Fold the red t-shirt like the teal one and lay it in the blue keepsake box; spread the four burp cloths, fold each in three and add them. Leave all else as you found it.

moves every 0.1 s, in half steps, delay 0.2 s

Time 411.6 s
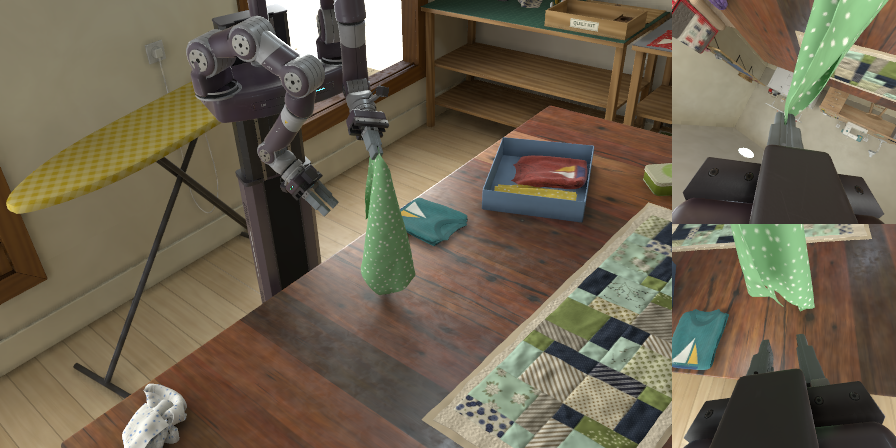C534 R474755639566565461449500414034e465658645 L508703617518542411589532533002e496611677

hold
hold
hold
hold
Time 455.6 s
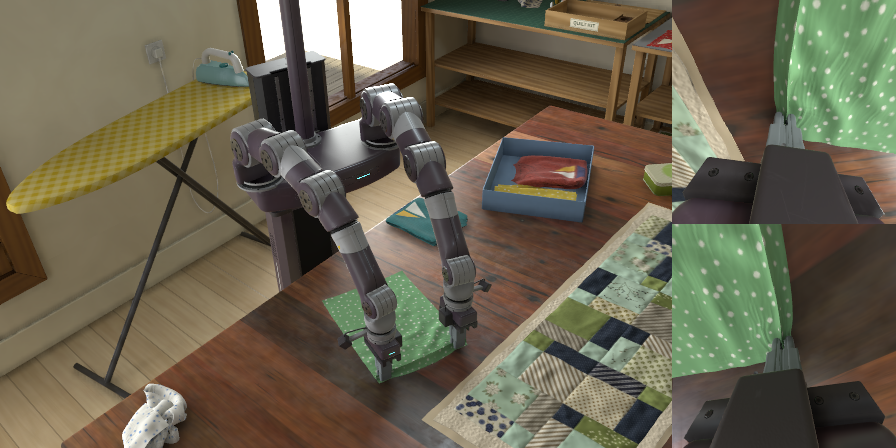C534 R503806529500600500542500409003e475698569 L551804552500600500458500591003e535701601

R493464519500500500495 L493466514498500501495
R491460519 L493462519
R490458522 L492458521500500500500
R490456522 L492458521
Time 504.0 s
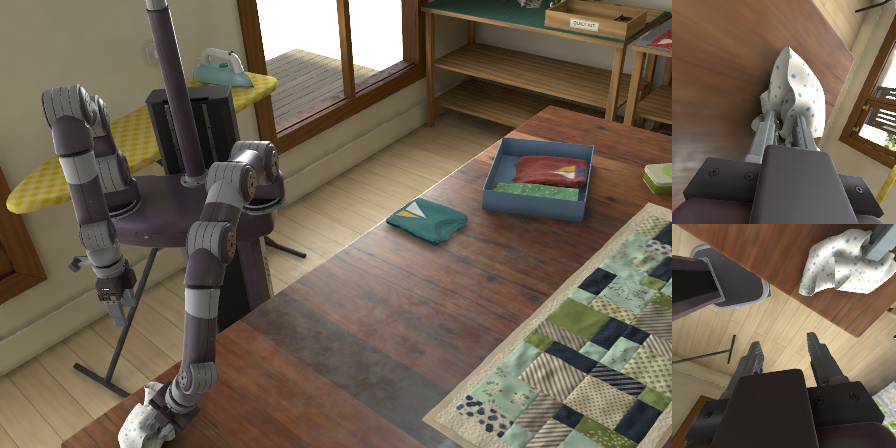C534 R353758544500600500496500400060e347636571 L374797492442580512430443543025e417700532

L506502499500500500493
L508504499500500500493
L509504496498500501494
L507504497
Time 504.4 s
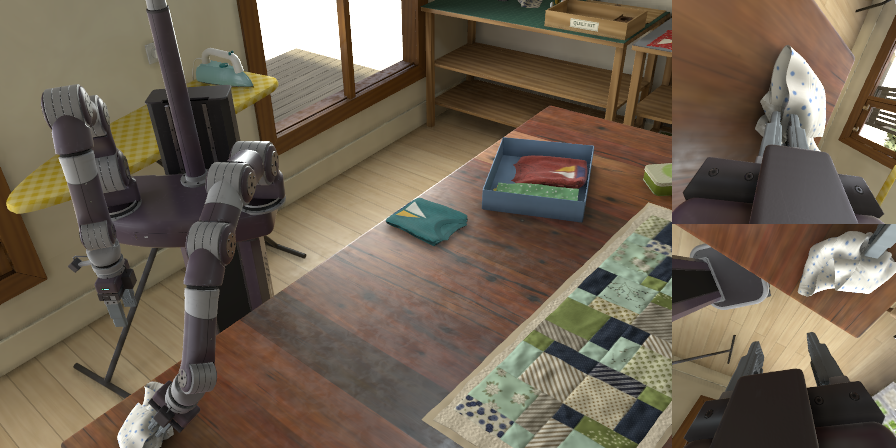C534 R353758544500600500496500400060e347636571 L375798492442580512430443543005e418701531

L504502500
L503500501
hold
hold
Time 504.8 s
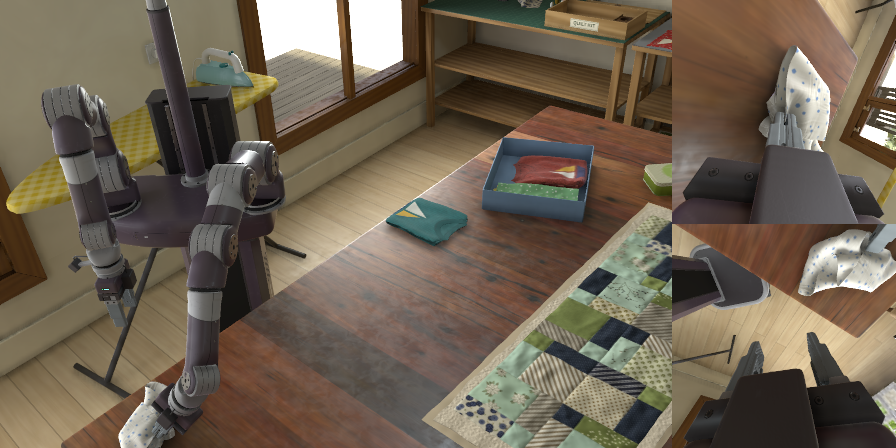C534 R353758544500600500496500400060e347636571 L376798491441580512430443543003e418702531

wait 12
L501486502499500492500
L501476502496502482500
L501470502495504478500
L501470502495506478500
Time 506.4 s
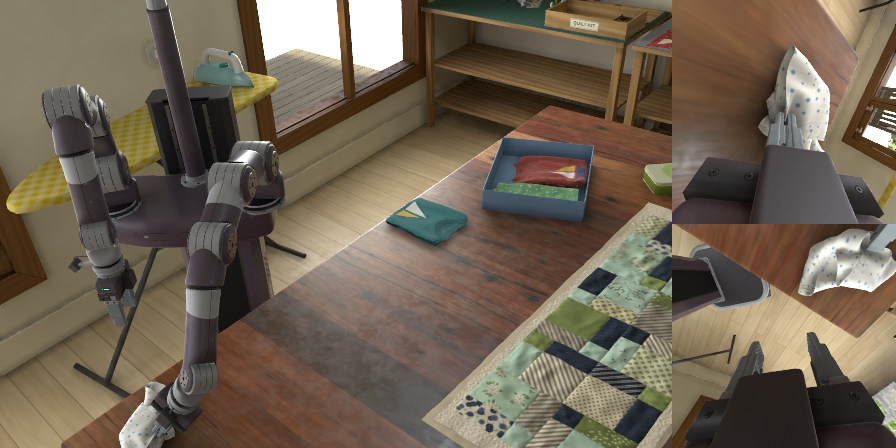C534 R354758544500600500496500400060e347636571 L376796491446584511427447544003e417698531

L501470502495506478500
L503470501495504478500
L503470503494504476500
L502472504493504479500
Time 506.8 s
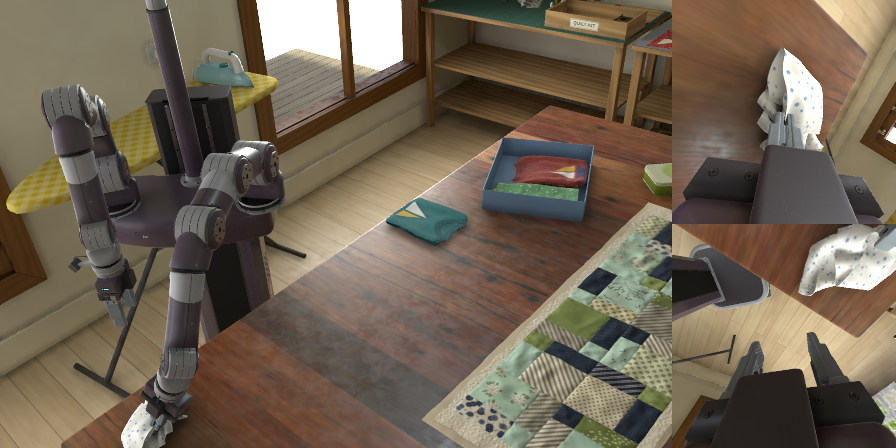C534 R353758544500600500496500400060e347636571 L376790491460591509422461549003e412689533

L499482503496504486500
hold
hold
hold
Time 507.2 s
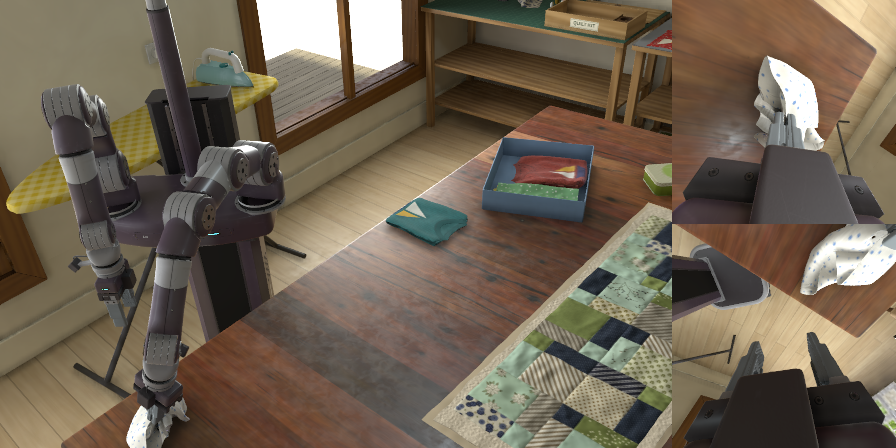C534 R353758545500600500496500400060e347636571 L376787492470595507419471552003e409684534

hold
L502496504
R501492502e500494500 L502492504e502494499
R501482502e499484498 L501482502e501484497
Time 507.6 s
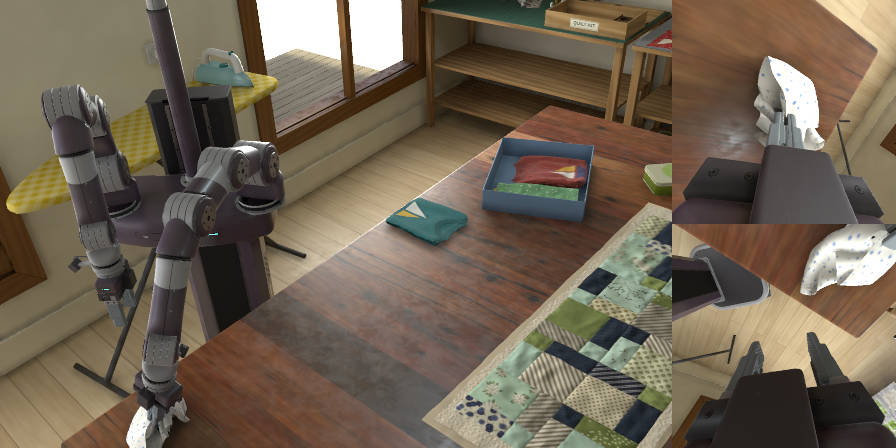C534 R353758544500600500496500400060e347636571 L376787492470595507419471552003e409684534

R501470502e501472497 L501470502e501472497
R502458504e499460498 L501458502e500462500
R502448504e499452503 L501448502e501454502
R501442502e498448505 L501442502e501448502
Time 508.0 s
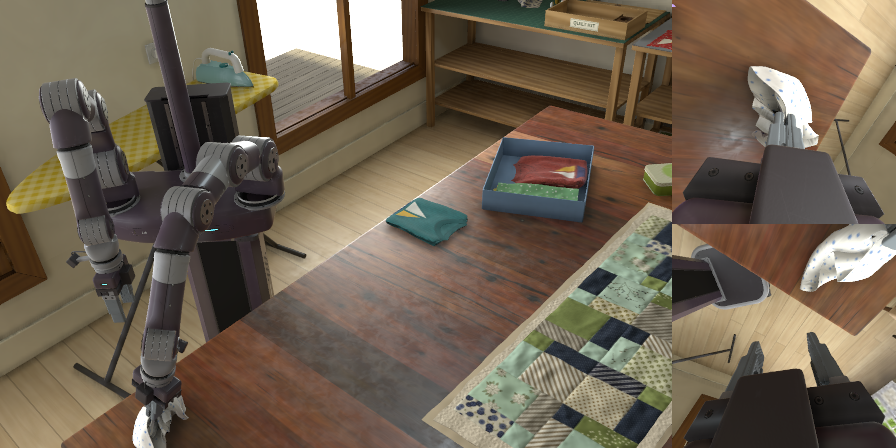C534 R353753544500600500496500400060e347630571 L376781492470595507419471552003e409678534

R499446503e499450503 L501444502e500450500
R499450503e500452500 L501448502e500452500
R501454502e501456497 L501452502e500456500
R501454502e501456497 L501454502e500456500
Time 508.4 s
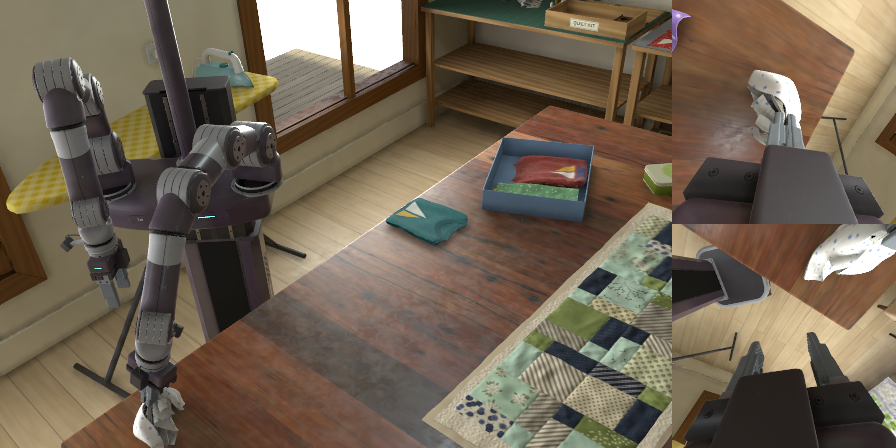C534 R353741545500600500496500400060e347620572 L376770492470595507419471552003e409667534

R501452502e500454500 L501452502e500456500
R501452502e500454500 L501452502e500456500
R501454502e501456497 L501454502e499458498
R501456502e500456496 L499456503e499458498
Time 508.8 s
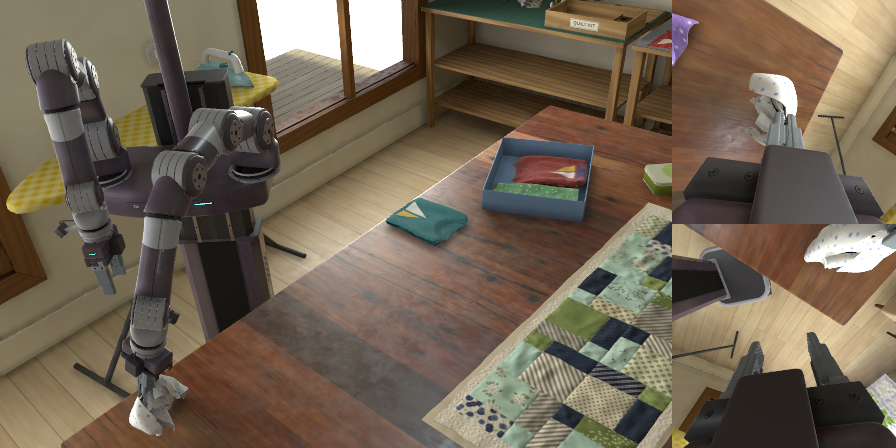C534 R353731544500600500496500400060e347610573 L376760491470595507419471552003e409657535

R501454502e501456497 L501452502e500456500
R501456502e501458497 L501454502e500458500
R502456504e499458498 L501454502e500458500
R501456502e499458498 L501456502e500458500
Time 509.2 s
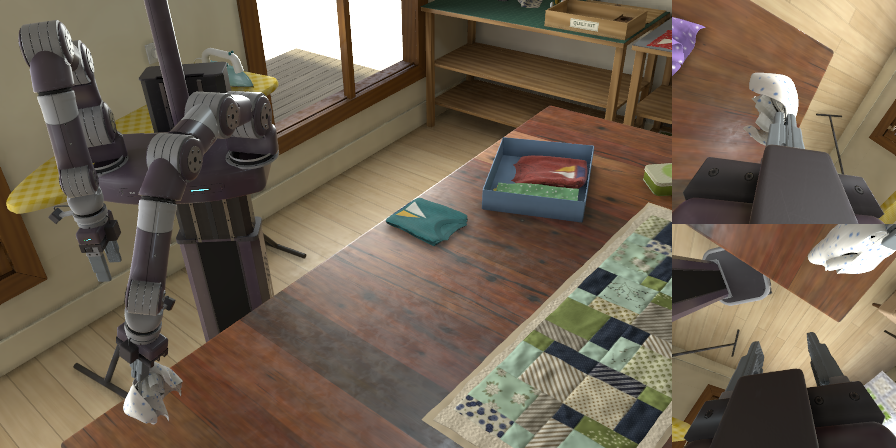C534 R353723544500600500496500400060e347603572 L376752492470595507419471552003e409650534

R501460502e500460496 L501460502e499464498
R501472502e501470488 L502472504e499474498
R501484502e502482490 L501484502
hold
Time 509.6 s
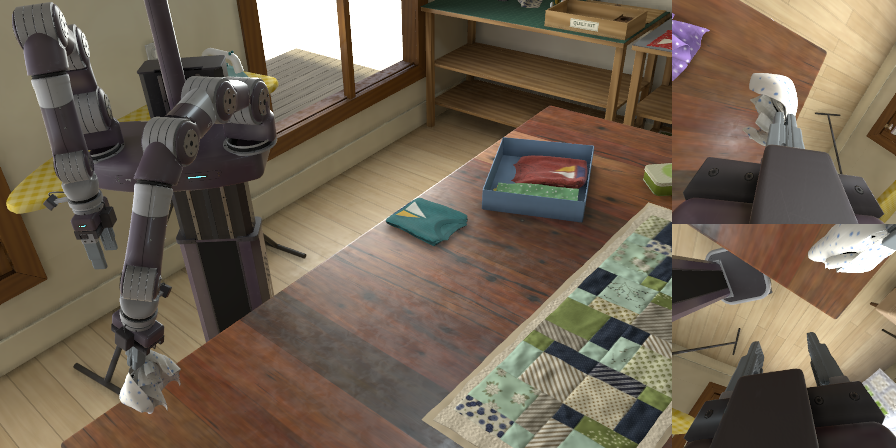C534 R353715544500600500496500400060e347594572 L376744491470595507419471552003e409642534

hold
hold
L500496504
hold
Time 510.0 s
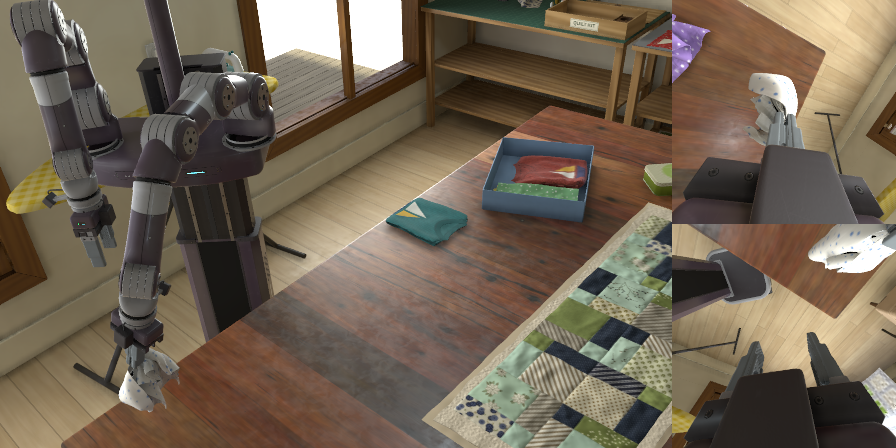C534 R353714544500600500496500400060e347592571 L376743491470595507419471552003e409640534

hold
hold
hold
R510512502492510497497 L510484507497500493500
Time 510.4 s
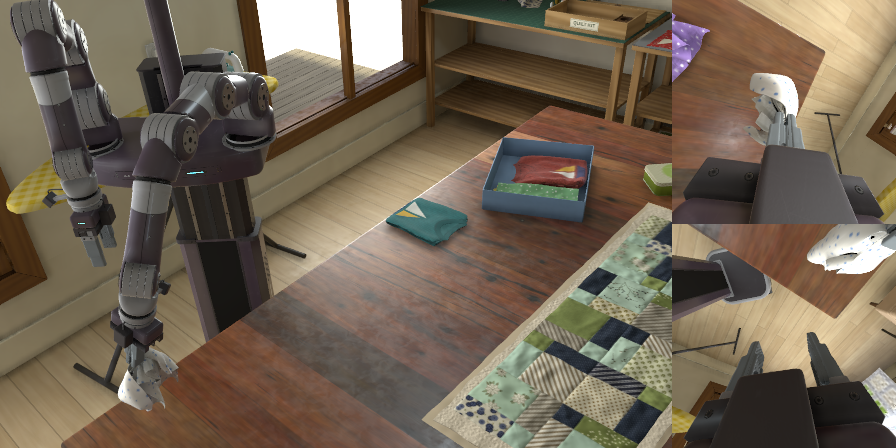C534 R353714544500600500496500400060e347592571 L376743492470595507419471552003e409640534

R520526500484520494495 L516470512493500485500
R524534500479524492500 L518460516492502482500
R525532497478524490500 L521462517491502480500
R524532496480526489500 L520462515491502480500
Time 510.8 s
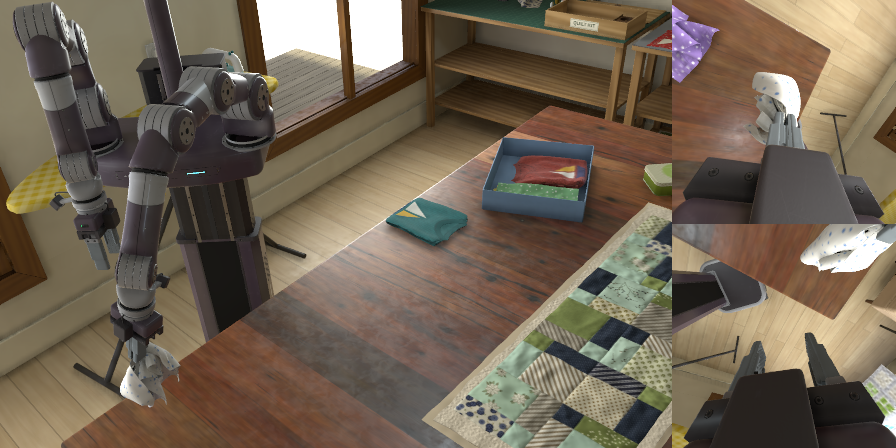C534 R356719544503600491485491402055e349595570 L379738493478597504418479553003e407632536

R524530496481526487496 L520464515491502480500
R523530498483522486500 L517466514494502481500
R521530497483520486497 L516466512494502481500
R523530496485522485500 L518466512496502486500
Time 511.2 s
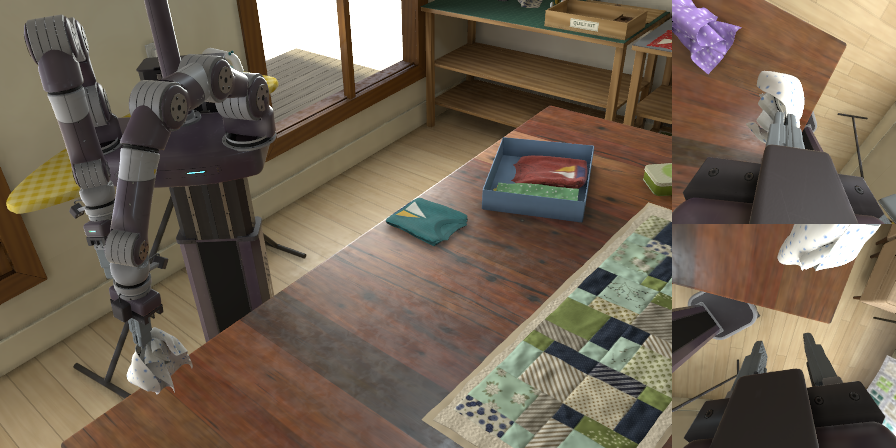C534 R361726543508597476466480408051e352602570 L383731496492600498417494555003e405623541

R525532497483522481500 L520466515499502494500
R526532499484522479500 L521464517501504497500
R526532499484522479496 L521464517501504497500
R523534498486522478500 L520464515502504499500
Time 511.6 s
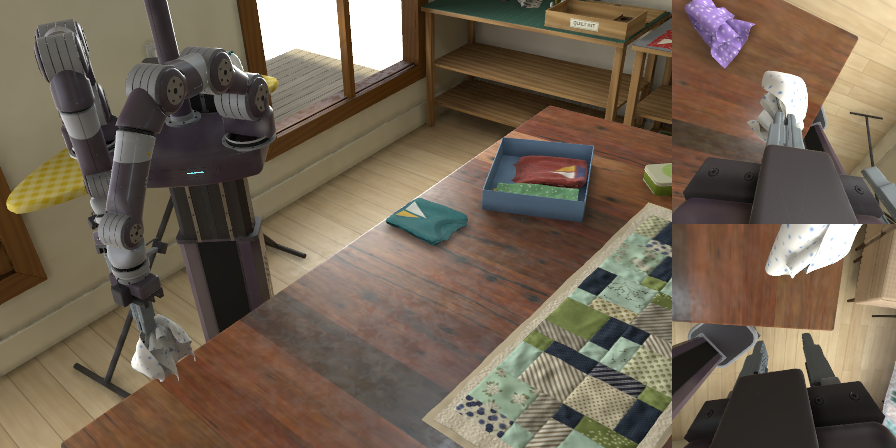C534 R366733542515592463449475417048e356610567 L387724499498600496417500556003e406616544

R523534498486520478497 L519464513504504498500
R525534497487520475500 L519464513
R524532496487520475500 L520464515502502499500
R523532496488518473500 L520464515502504499500
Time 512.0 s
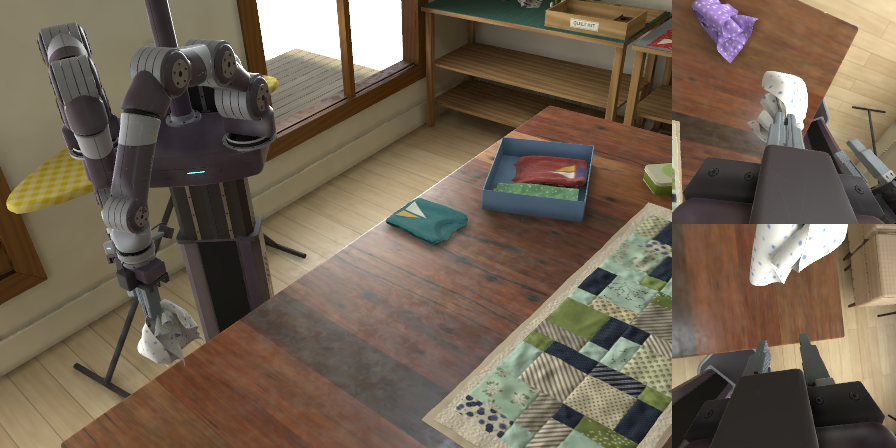C534 R371741541522585452433477429041e360622564 L391717501499600498419500559003e409610547

R523534498488518473496 L520464515
R524534500490516472500 L520464515501504497500
R523532498491516471497 L520464515
R523534498491516469500e491564535 L520464515502504499500e507484510
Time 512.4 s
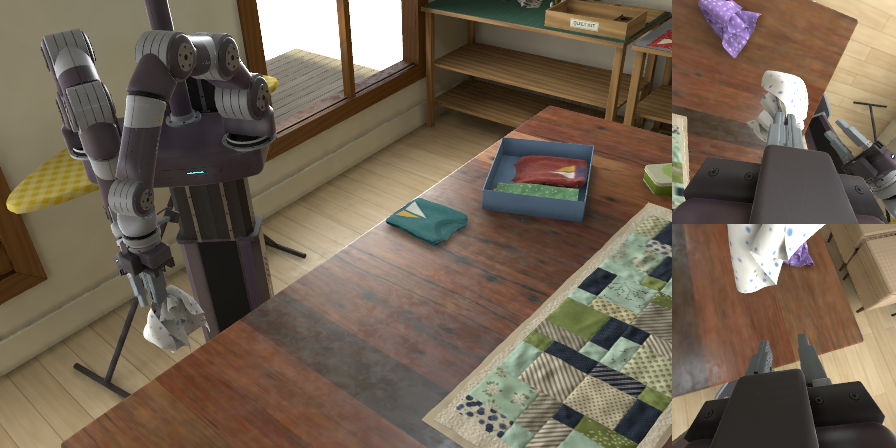C534 R376748540531575441421486440037e363636564 L395710504499600498420500561003e412604551

R521534497491514471500e494564531 L519466513e512476512
R515522500495510478500e502548510 L513474514502502499500e509482509
L505486506e503492503
R501502502 Le499502498
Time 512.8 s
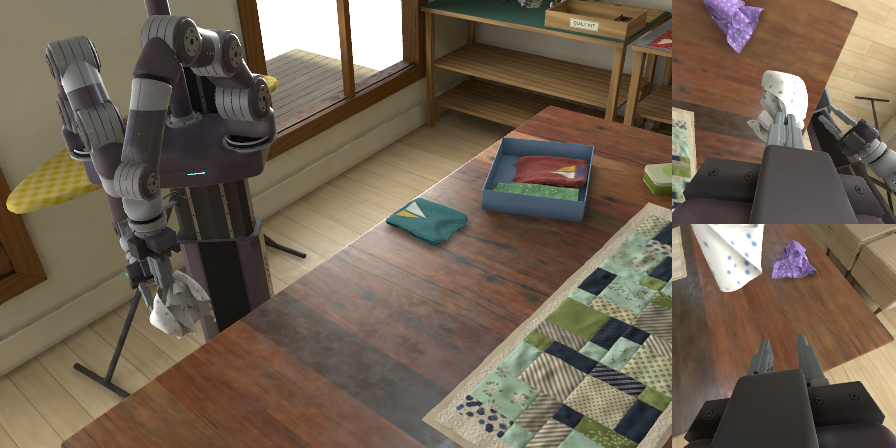C534 R380755539538565434414499449034e363649567 L399703507499600499422500562003e415598554

hold
hold
hold
hold
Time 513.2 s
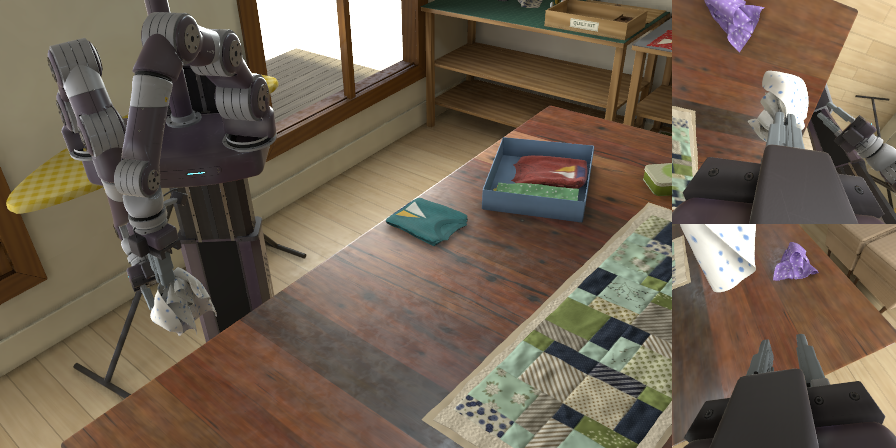C534 R380755539539565434414500450034e363649567 L399703506500600500422500562003e414598554

hold
hold
hold
hold
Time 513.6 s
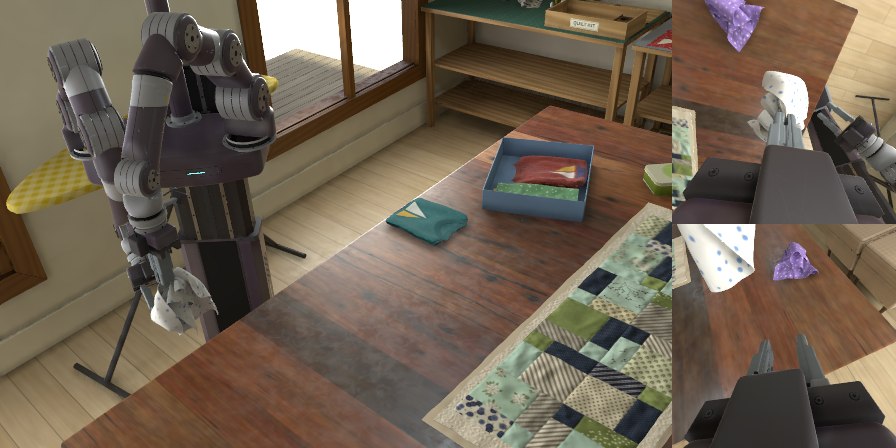C534 R380755539539565434414500449034e363649567 L399703507500600500422500562003e414598554

hold
hold
hold
hold
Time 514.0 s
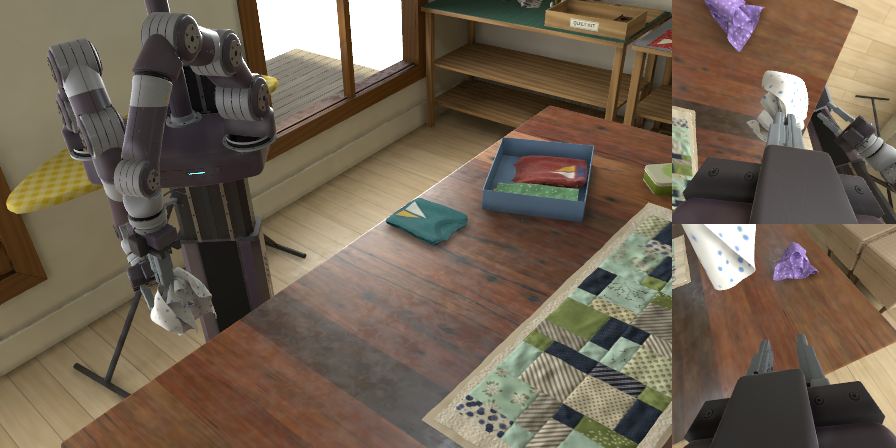C534 R380755539539565434414500449034e363649567 L399703507500600500422500562003e414598554

hold
hold
hold
hold
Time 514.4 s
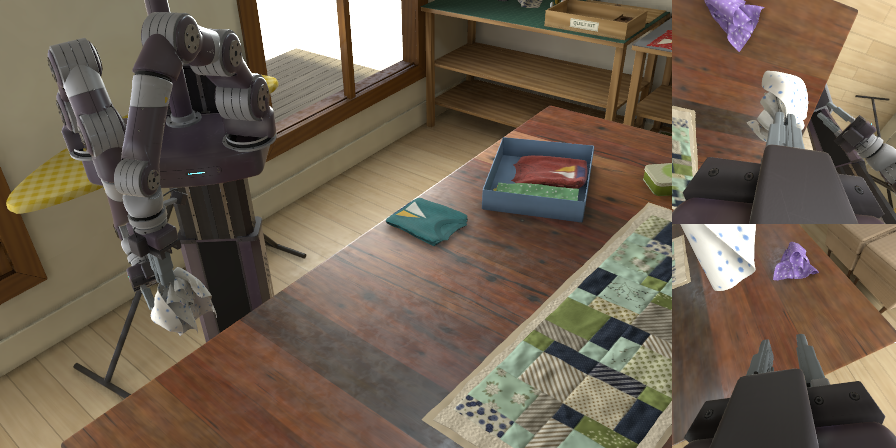C534 R380755539539565434414500449034e363649567 L399703507500600500422500562003e414598554

hold
hold
hold
hold
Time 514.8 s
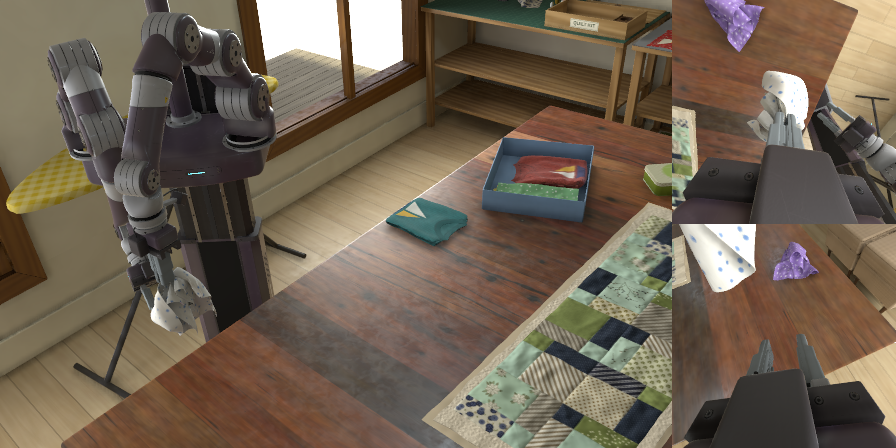C534 R380755539539565434414500449034e363649567 L399703507500600500422500562003e414598554

hold
hold
hold
B498502502
B492507507
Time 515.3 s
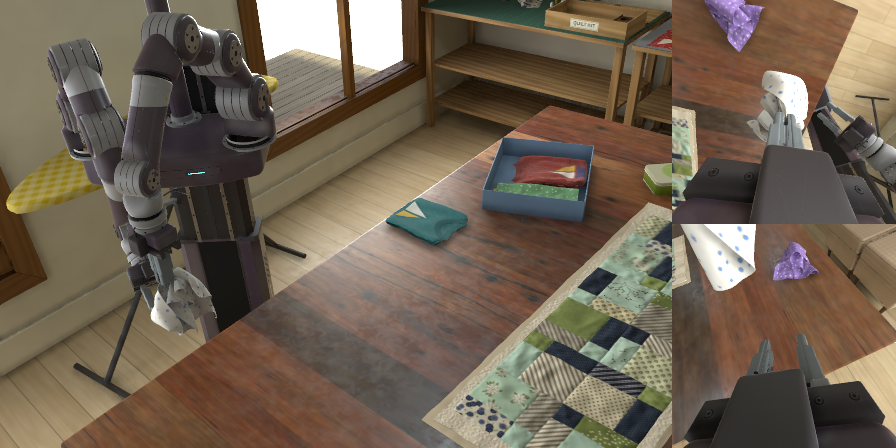C534 R380755539539565434414500449034e363649567 L399703507500600500422500562003e414598554

B485513513
B478520520
B471525526
B464531531
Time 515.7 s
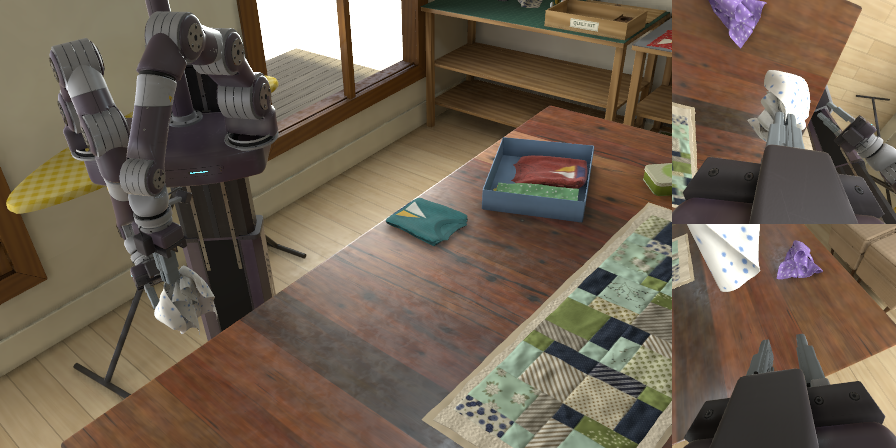C534 R385755542541565435415500447034e371649572 L404704510500600500420500560003e422598561

B458535536
B454539540
B450541543
B448543545
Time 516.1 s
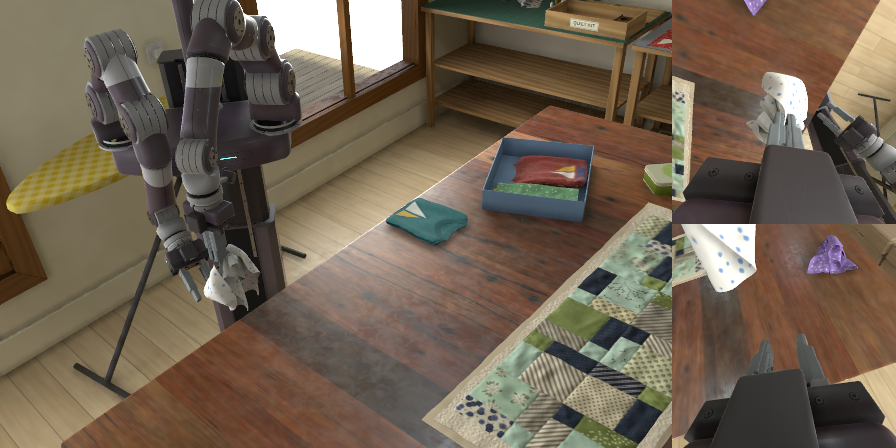C534 R407755559546565439421500439034e391649587 L430703529500600500415500552003e443598582

B446545547
B445546548
B444546548
B447544546
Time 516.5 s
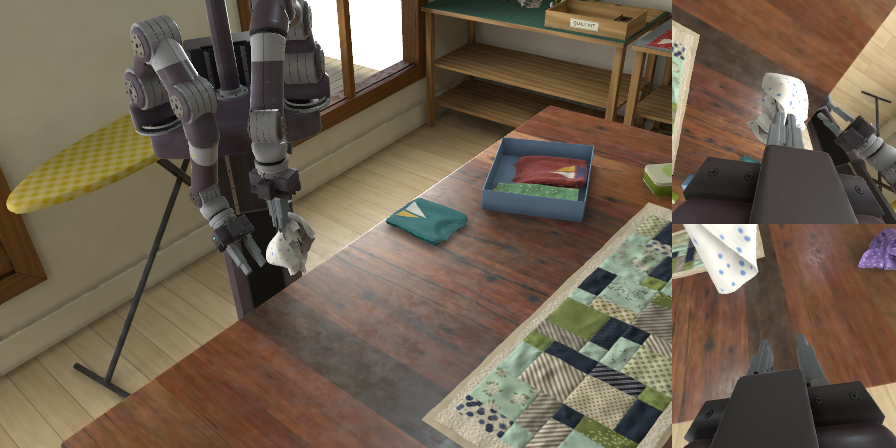C534 R435755584554565446429500429034e415649611 L461703557500600500409500540003e467598612

B450542544
B453539541
B457536538
B463531533
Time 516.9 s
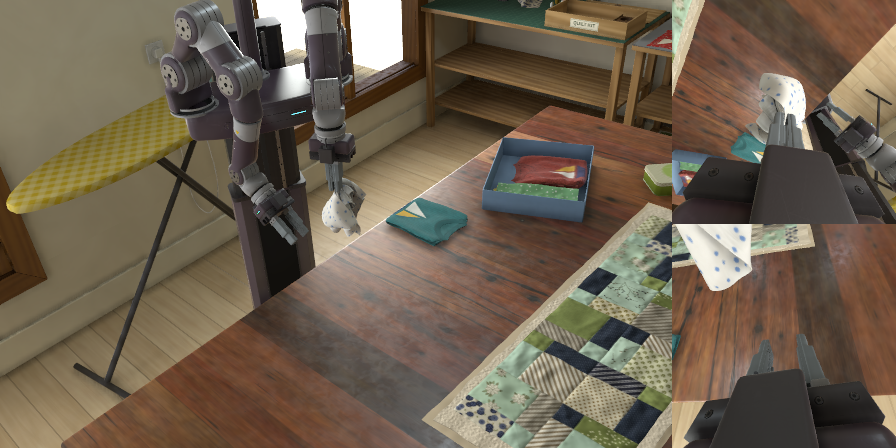C534 R459755613561565453439500420034e434649635 L489703591500600499404500528003e486598644

B469527527
B475521522
L497500497 B482516516
B490509509
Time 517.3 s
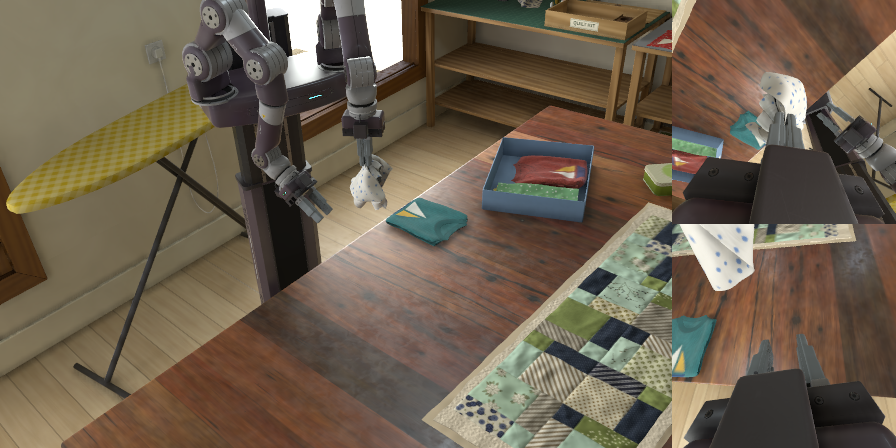C534 R472755635565565459447500415034e445649653 L504703615500600499402500519003e496598665

hold
hold
hold
hold
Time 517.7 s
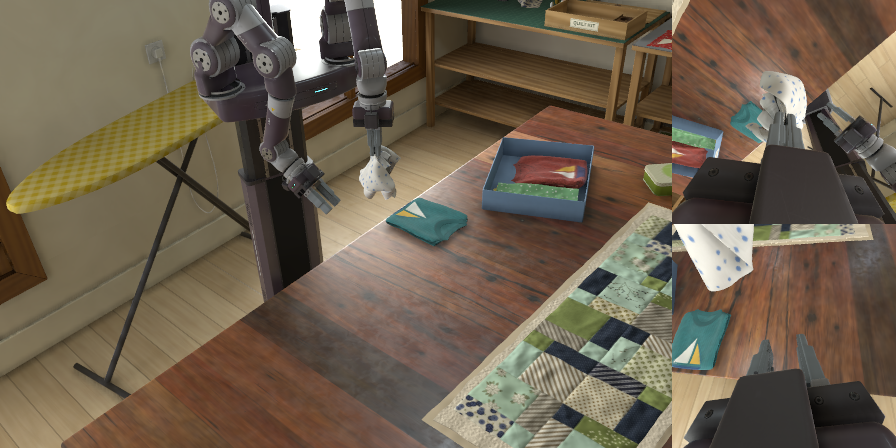C534 R475755640565565461449500414034e447649656 L507703621500600499401500517003e498598669

hold
L500496509500500500500
hold
hold
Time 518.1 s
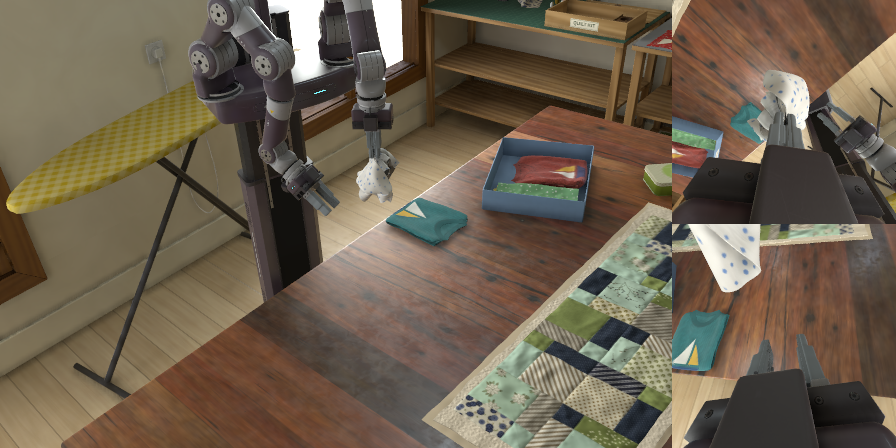C534 R475755639566565461449500414034e447649656 L507703620500600500401500517003e498598670

hold
hold
hold
hold
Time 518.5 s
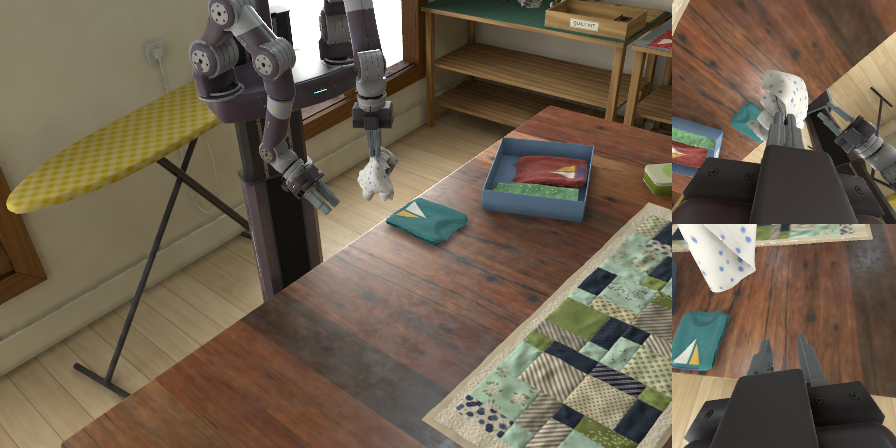C534 R475755639566565461449500414034e447649656 L507703620500600500401500517003e498598669

hold
hold
hold
hold
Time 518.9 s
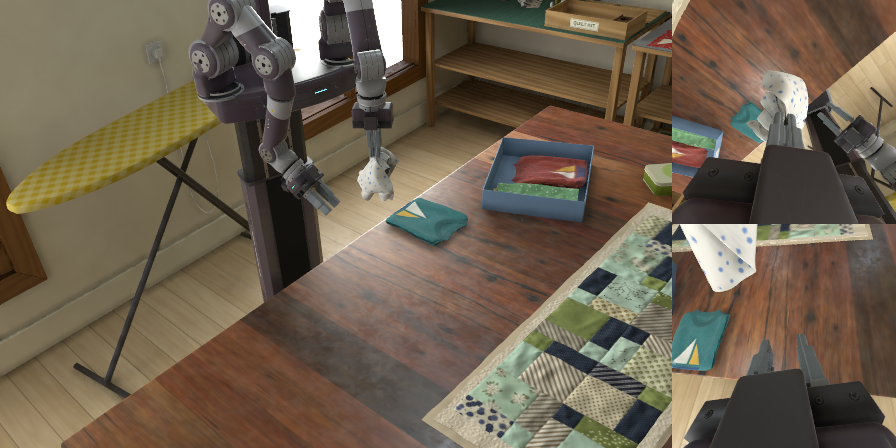C534 R475755640566565461449500414034e447649656 L507703620500600500401500517003e498598669

hold
hold
hold
hold
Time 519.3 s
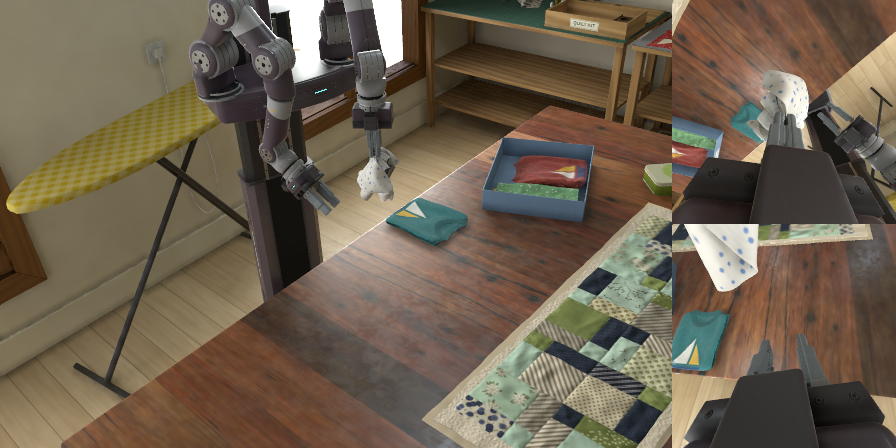C534 R475755639566565461449500414034e447649656 L507703620500600500401500517003e498598669

hold
hold
hold
hold
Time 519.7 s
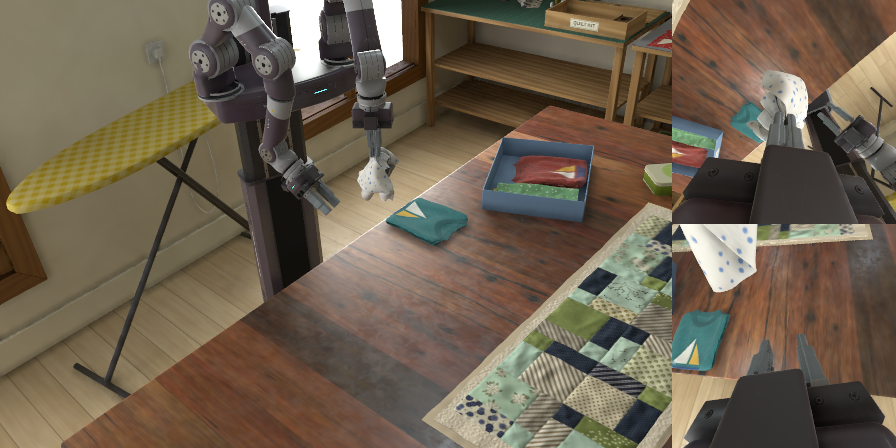C534 R475755639566565461449500414034e447649656 L507703620500600500401500517003e498598669

hold
hold
hold
hold
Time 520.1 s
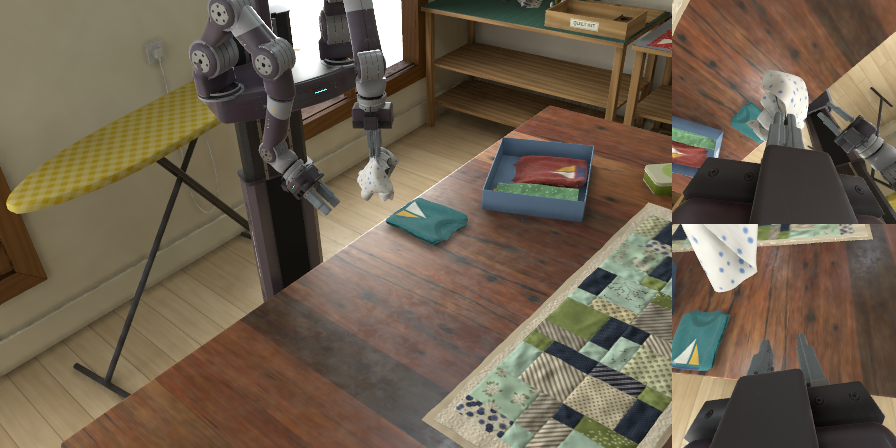C534 R475755639566565461449500414034e447649656 L507703620500600500401500517003e498598669

hold
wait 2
R496496495496500500500 L499498503500514500500
R491492489491500500500e500504491 L499498503500526500500
R489490485487498501500e501504487 L498498501500532500500
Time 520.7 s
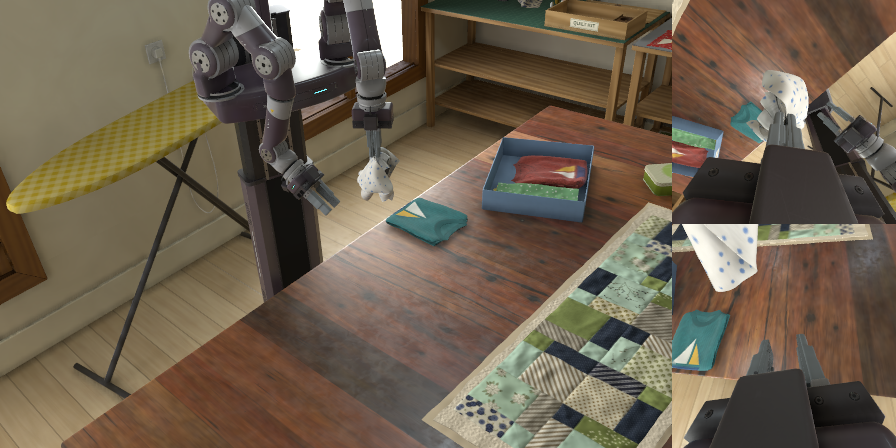C534 R475755639566564461449500414034e447649656 L507703620500600500402500518003e498598669

R491490484487498501500e502504486 L498498501500534500500
R493490484487498501500e502504486 L499498503499534498500
R493490485489500500500e503506488 L499498503499534498500
R493490485488500499500e501506488 L499498503500532500500
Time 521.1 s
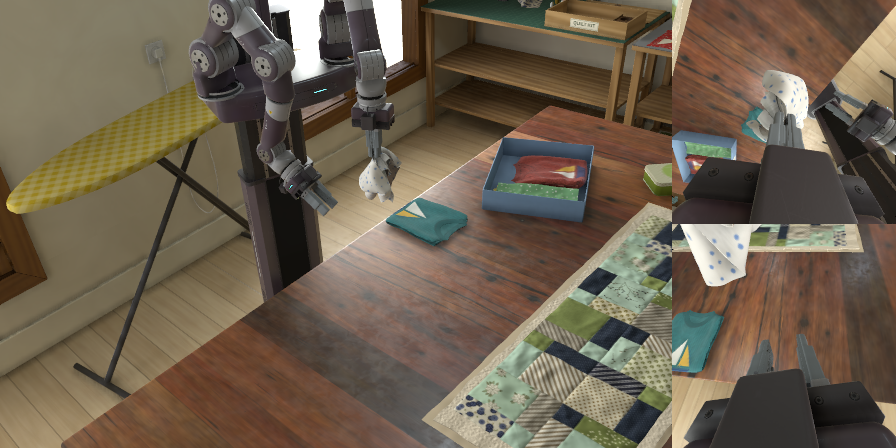C534 R473753636566561456450492414034e447650653 L507703620500600500409500540003e498598669

R495490485487500499500e501506487 L499498503500532500500
R495490485487498501500e501504487 L499498503500532500500
R497490484489498500500e500502485 L499498503500534500500
R496490482489500500500 L499498503500534500500
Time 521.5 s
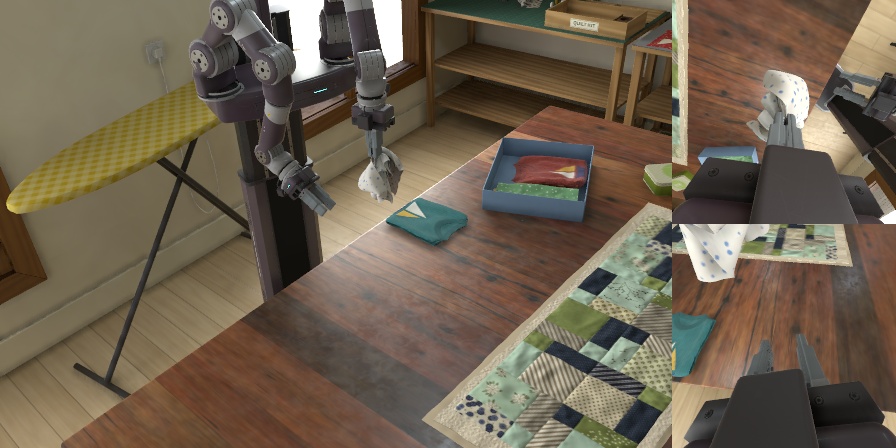C534 R472752633566558452450486414034e447651651 L507703620500600500419500559003e498598669

R497490484487500501500 L499500503500532500500
R501488482487498499500 L498498501499532498500
R500488485488498499500 L499498503499534498500
R500488485489500500500 L499498503500534500500
